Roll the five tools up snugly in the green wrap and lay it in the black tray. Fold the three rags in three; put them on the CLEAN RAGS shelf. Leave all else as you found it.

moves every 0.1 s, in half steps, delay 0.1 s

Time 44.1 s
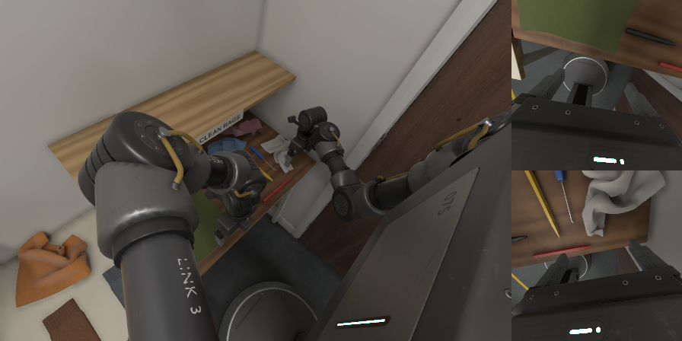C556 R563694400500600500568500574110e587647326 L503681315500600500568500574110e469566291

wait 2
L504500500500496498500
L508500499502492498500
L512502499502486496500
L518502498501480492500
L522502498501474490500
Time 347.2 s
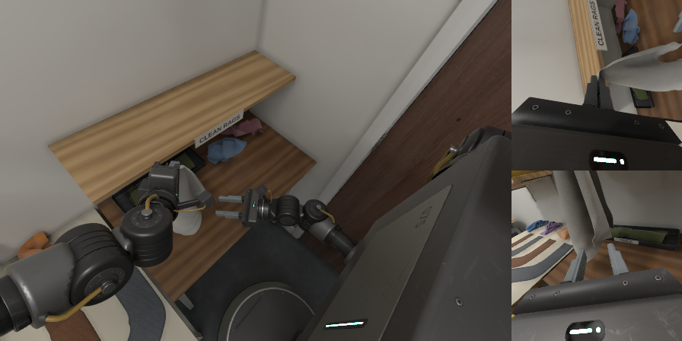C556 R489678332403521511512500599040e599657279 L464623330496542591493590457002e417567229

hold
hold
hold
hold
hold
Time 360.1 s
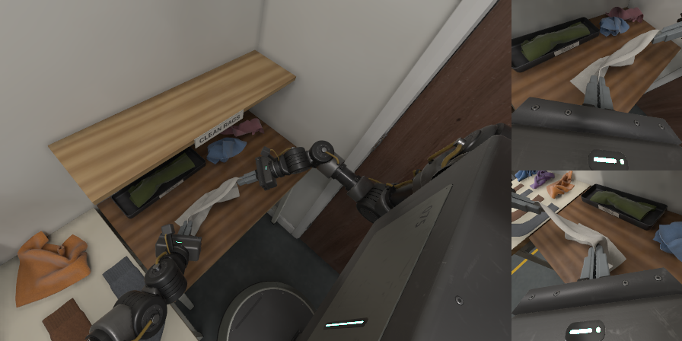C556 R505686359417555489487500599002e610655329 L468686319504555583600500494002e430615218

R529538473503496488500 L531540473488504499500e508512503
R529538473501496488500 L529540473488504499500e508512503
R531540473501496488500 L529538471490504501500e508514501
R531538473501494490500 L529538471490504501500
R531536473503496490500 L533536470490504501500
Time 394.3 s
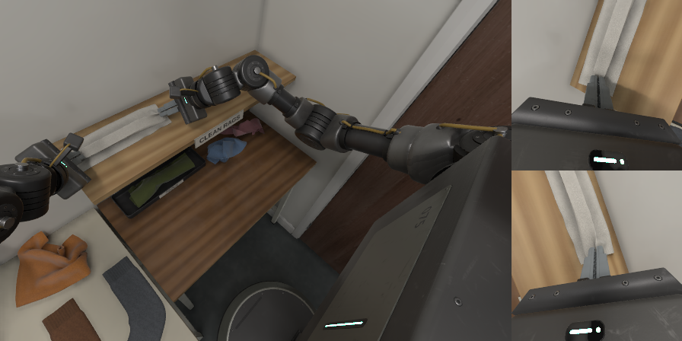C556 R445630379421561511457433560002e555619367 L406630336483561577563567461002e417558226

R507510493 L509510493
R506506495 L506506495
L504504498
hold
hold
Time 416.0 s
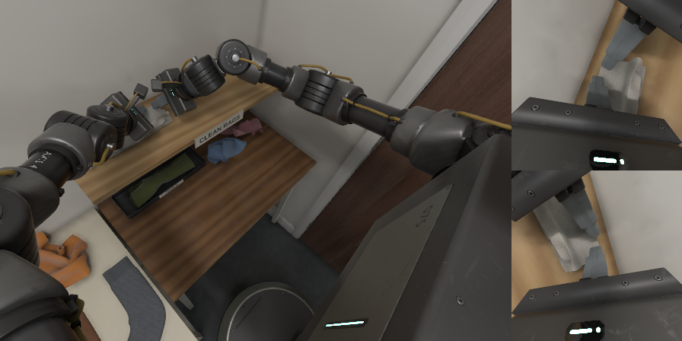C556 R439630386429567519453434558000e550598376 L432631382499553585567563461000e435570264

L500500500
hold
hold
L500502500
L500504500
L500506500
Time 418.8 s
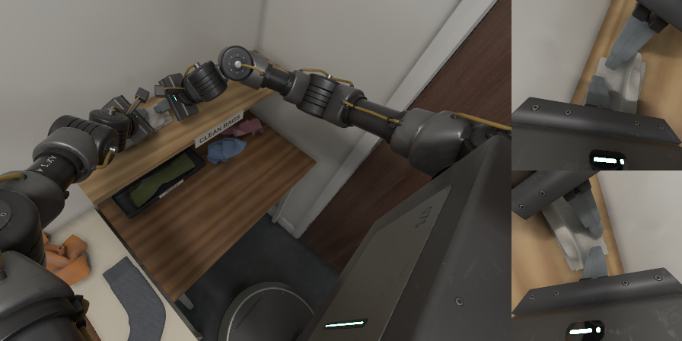C556 R441633385429567519453433558000e552600376 L431633382498554584567563461000e435571265

R517500486
R515500486
R515500486
R515500486
R515502486
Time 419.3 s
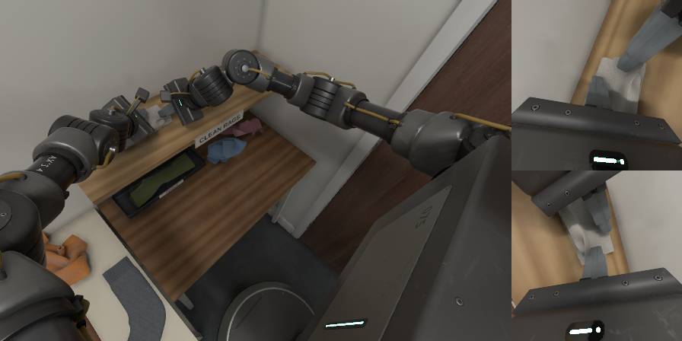C556 R444633381429567519453433558000e555602377 L431633382498554584567563461000e435571265

R514502484
R515500486
R515500486
R517502486
R517502486
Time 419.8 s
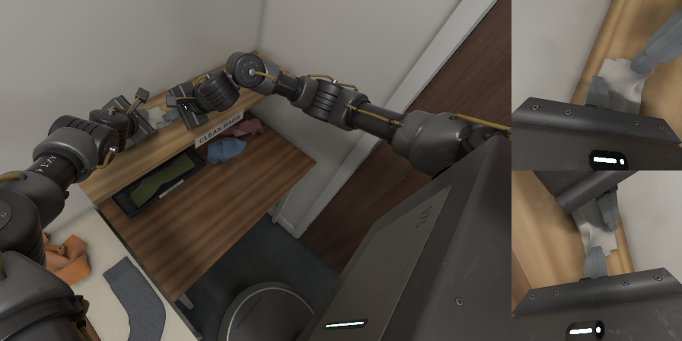C556 R448633377429567520453433558000e557604378 L432633382498554584567563461000e435571265

R515500486
R515500486
R515502486
R515500486
R515498486
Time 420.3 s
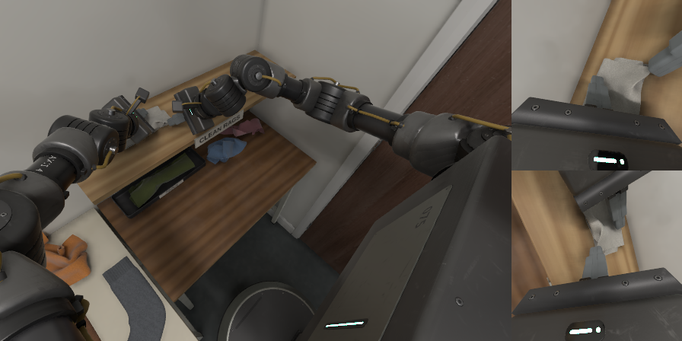C556 R453633374429567519453433558000e560606378 L431633382498554584567563461000e435571265

R513492489
R509488491
R505484493
R505482493
R505482493
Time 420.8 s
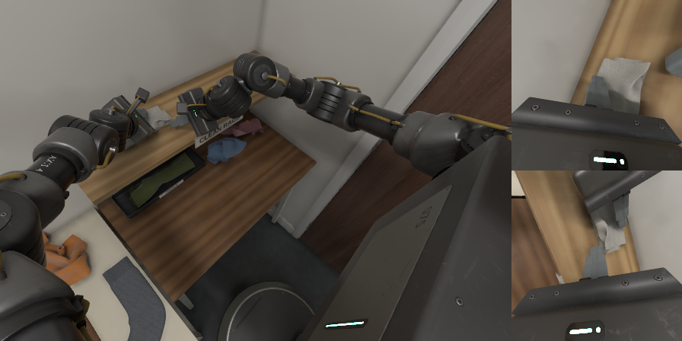C556 R455631371429567519453433558000e560605379 L431633382498554584567563461000e435571265

R504484496
R502490498
R502494498
hold
R500498500
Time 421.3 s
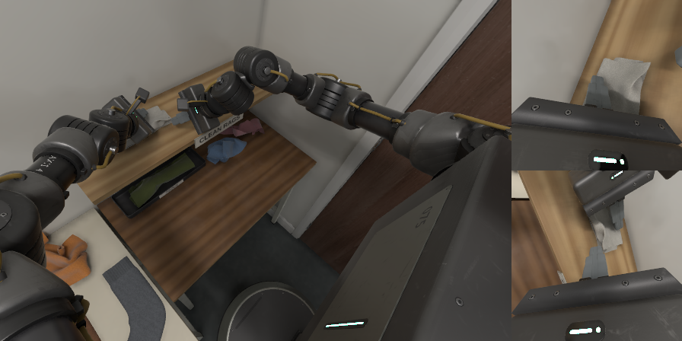C556 R456628370429567519453433558000e559603379 L431633382498554584567563461000e435571265

hold
hold
hold
R503496494496500504500 L502482496
R509490489491500511510 L501464488500498500510
R516484482486500518507 L504448465504498498507
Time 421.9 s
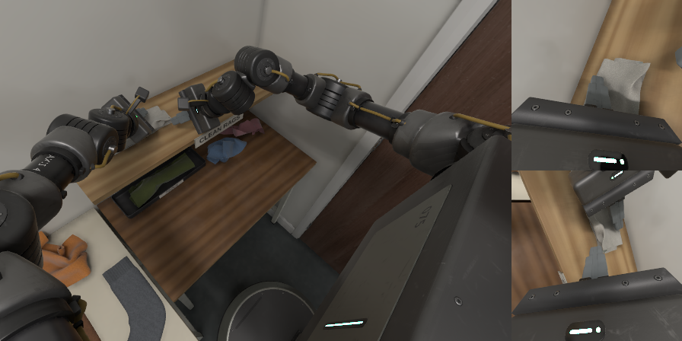C556 R456627369427566518455434560000e561604379 L431630381498554584567563462000e434569263

R522480478484500522509 L514446442506500495510
R526480475482500524500 L516456422507498493500
R523482473480500524503 L519468414509498491504e453480414
R522488476478502524500 L519478410511498489500e456488408
R522494476476504525504 L519480410511498489505
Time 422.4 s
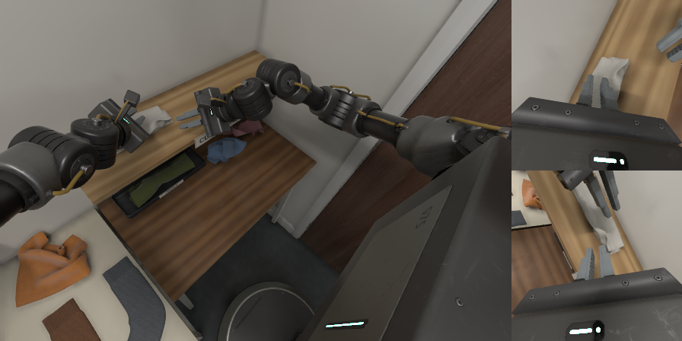C556 R462623363415552509468436570011e574614379 L435620362499548588572561467014e423563244

R524500475476504523500 L521484409511498487500
R526504477476506521504 L527490411511498485503
R526510477476506519500 L533502414510498479500e479524414
R526516477476508519503 L538514418511496471503
R526518477476508519500 L540526423511496467500
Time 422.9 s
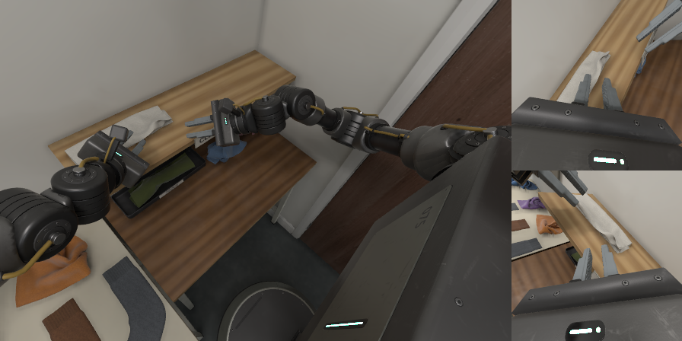C556 R468624358407538504483448584022e588627372 L442619340503540592582551475025e416568222

R524518477474508517504 L541528427510496465500
R524518477474508517500 L541530429510496465500e499552432
R524518477476510517503 L541530431510496465504
R524518481478508516500 L540528438509498469500
R520516484481506514500 L533524446507498475500
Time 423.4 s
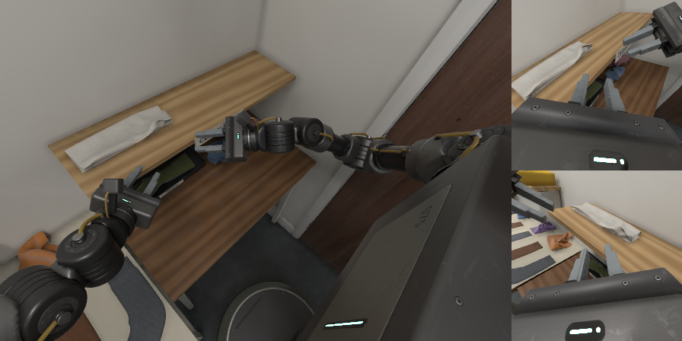C556 R474628352404526504494465593029e597637362 L451626324510531594594529481029e415579208

R513510489485506510500 L524518461506498481500
R507508491491504507500 L515512474505498487500
R504504496 L507506487
hold
L502500500500500498500
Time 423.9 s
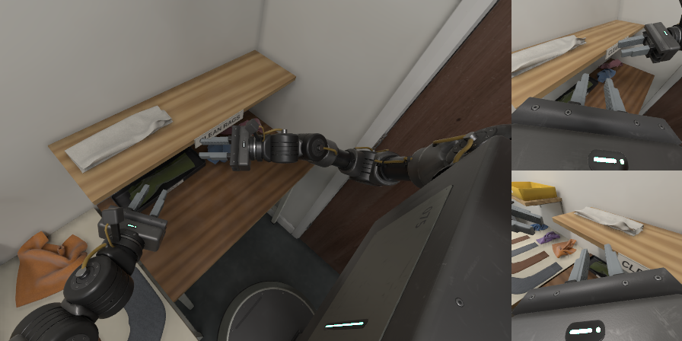C556 R476630350402520505499473596029e603643354 L455629316512526596597518483029e417587199

hold
hold
R504516502496506496500 L502514498
R507534505491510493500 L504532496502498496500
R511556507487516487500 L505554491501494494500e510540503
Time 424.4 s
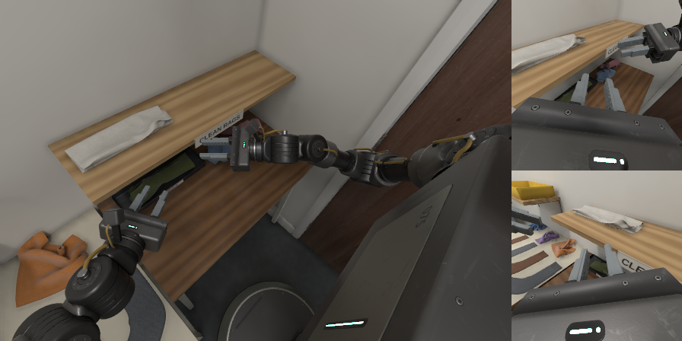C556 R477633351403522508502476597029e604645352 L456632316512526596597516484029e418589199

R515568511484520486500 L507568487501492492500
R517578510484522484500e512522461 L509576487503492492500
R517578512484522484503 L507576487503492490503
R517580510482524482500 L507578487503492490500
R517578510482524482500 L507576487503492492500
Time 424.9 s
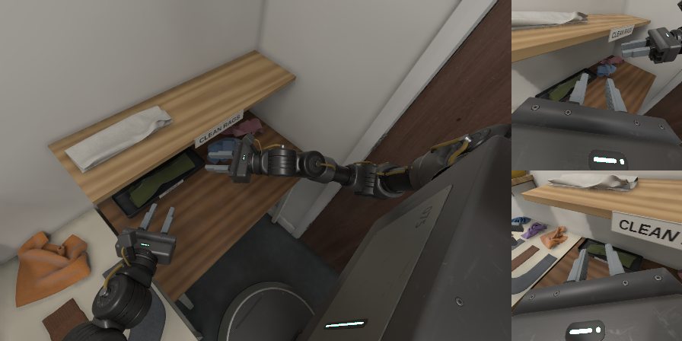C556 R481650353409536519516487598032e606649345 L457648313508524597599510490032e421600199

R517580512482524482500 L507578487503490492500e529558505
R517576512484524484500 L507574487503490492500
R515570511484520486500 L507568489501492492500
R515558509487518487500 L507556489501494492500
R511542507491514491500 L505542491
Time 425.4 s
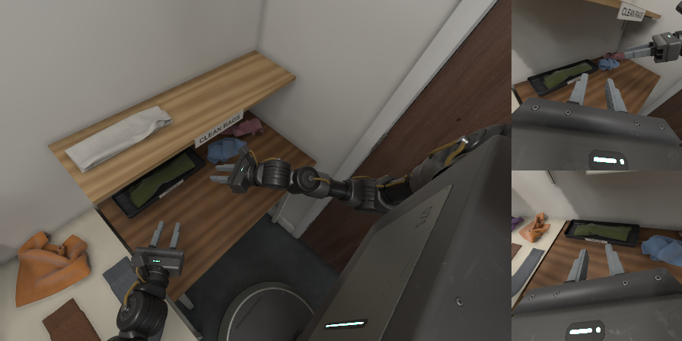C556 R485669356419551529533498594032e606653335 L459666310503521598600502497032e429615200

R506528503495508492500 L504528496500496496500
R502516502498504496500 L502516498500498498500
R500506502498502498500
hold
hold
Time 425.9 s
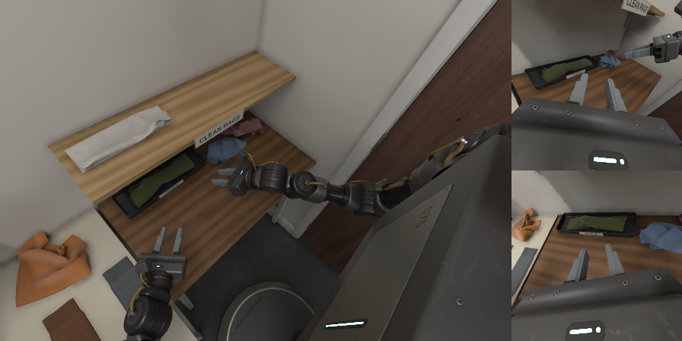C556 R486674357424556532539500592032e605655331 L460672309501521598600500499032e432620200

hold
R502500504
R506508521502502500500
R516522557504506498500e506500501
R530536593504510496500e510500499
R549550620501512494500e514500501
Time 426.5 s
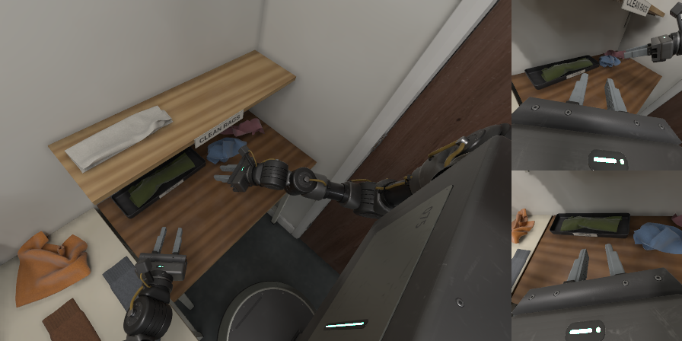C556 R488677364425556535541498591032e605654332 L460672309501521598600500499032e432619200

R568558634499514494500e518498502
R584562636497514494500e520498502
R591558619496514496500e520496500
R588550595494512497500e518498500
R569536565494510499500e514498499
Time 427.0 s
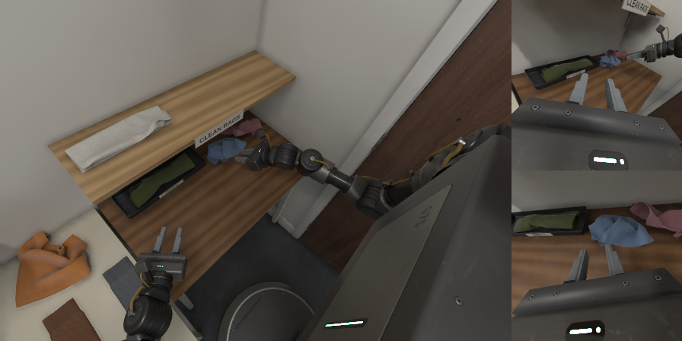C556 R507691395432560542551498586032e609654333 L460671310501521598600500499032e432619200

R542522536496506498500e508500499
R518510514
hold
hold
hold
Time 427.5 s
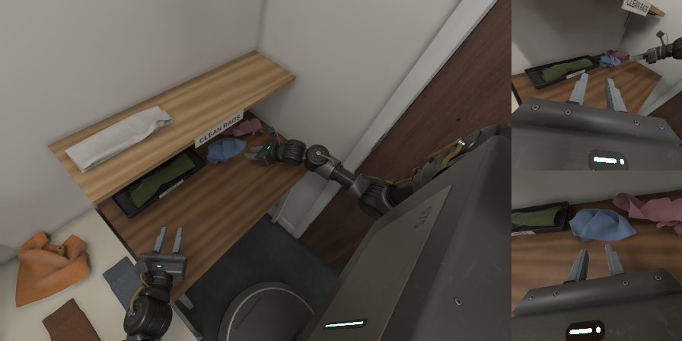C556 R514695402434562542554500584032e611654332 L460672309501521598600500499032e432620200

hold
R492502497504496498500
R481504494510492495500
R469508489517486492500
R461510488521480490497
R456512486523478488500
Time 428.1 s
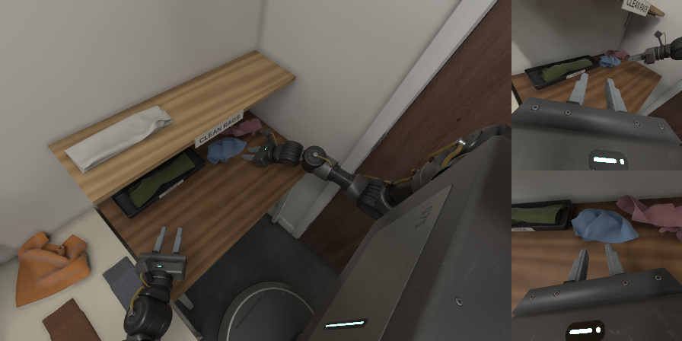C556 R511696401433561543549493587032e610654333 L460671309501521598600500499032e432620200

R456512484525478487500
R456512484525478487500
R456514484525478487500
R456512484523480488500
R458514486523482486496
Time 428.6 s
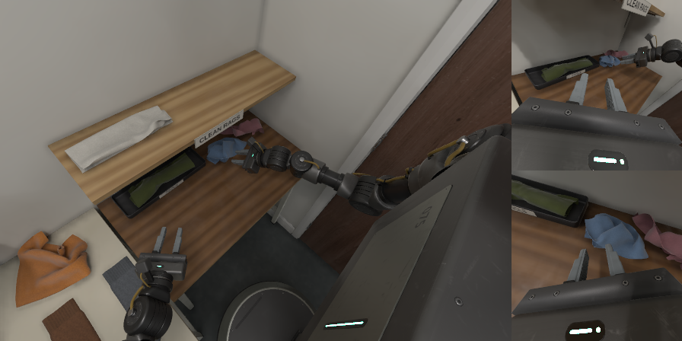C556 R498700397432560542527467590029e602653337 L460671309501521598600500499032e432620200

R465512492524486481500
R471512493524490477500
R479512496521496474500
R484512498521500472500
R484514500521502472500
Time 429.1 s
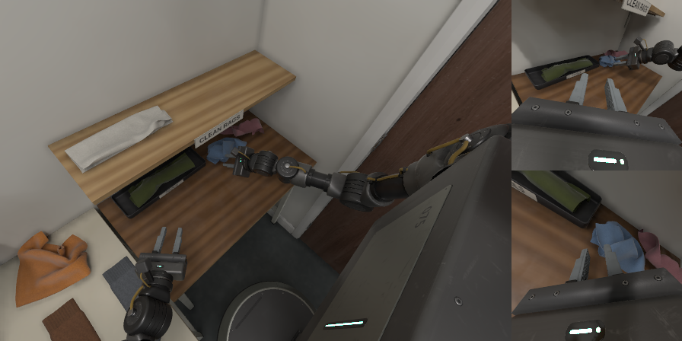C556 R491703395437562547512448585027e595653338 L460672309501521598600500499032e432620200

R484514500521502474500
R486514499521502472500
R488512499521504472500
R488512501521504472500
R486514499521504472497
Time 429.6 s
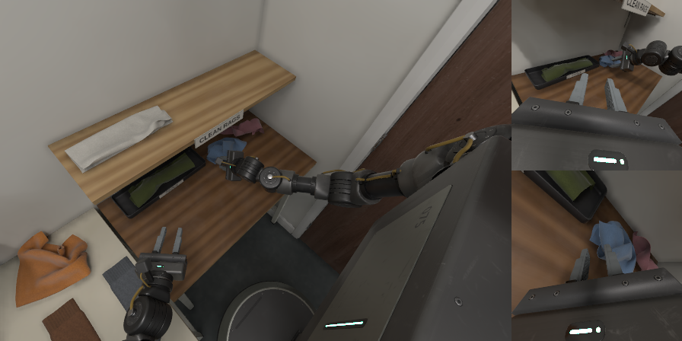C556 R487707395456566561497431572027e580651338 L460671309501521598600500499032e432620200

R486514501521502472500
R484514504521502474500
R483514508518502476500
R479512512514504480500
R481510514
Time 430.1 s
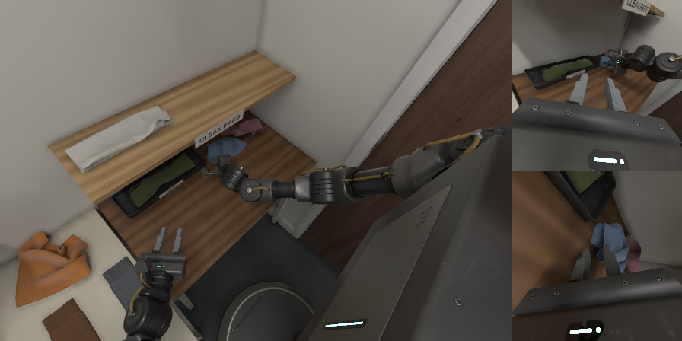C556 R483710396470563572483422561024e567647337 L460672309501521598600500499032e432620200

R485508514
hold
hold
hold
hold
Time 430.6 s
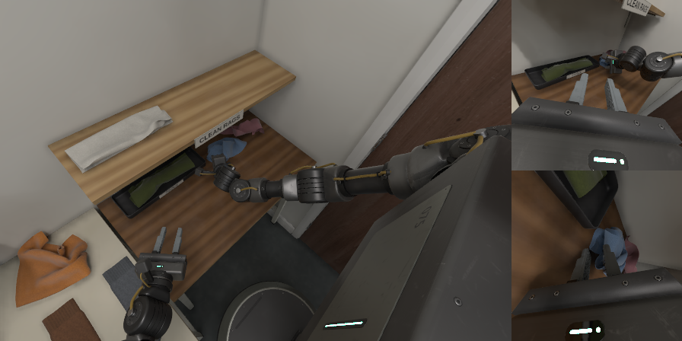C556 R481712399474562574480421558024e558644336 L460672309501521598600500499032e432620200

hold
R496500504
R493498509
R489496513
R488496515
R486496520
